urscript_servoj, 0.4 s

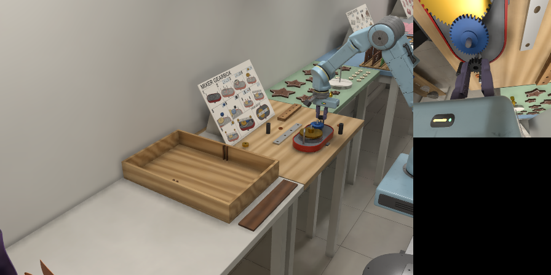R joints -14 28 -23 111 1 52 59, 520 -28 944, 0 0 -100, 100 0 0, 21. Torso joints 489. Base. Camera -121 1568 1702, 56 -70 -46, -79 -61 -4
servoj([-0.2408, 0.4827, -0.3979, 1.9385, 0.0228, 0.9009, 1.0254])
rq_move(182)
set_torso([0.489])
set_base([0.000, 0.000, 0.0000])

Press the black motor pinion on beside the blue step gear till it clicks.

servoj([-0.2347, 0.4987, -0.3942, 1.9435, 0.0409, 0.8779, 1.0287])
rq_move(215)
